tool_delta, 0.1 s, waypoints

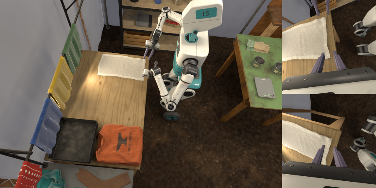R 136 1445 1128, -29 89 -35, 96 29 -6, 38. L 123 1445 920, -23 90 38, 96 28 -7, 38. Base. Camera 2304, 5 89 45, 100 -6 0

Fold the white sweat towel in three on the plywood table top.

R499500497495502501500 L502500496496498498500 B499500500
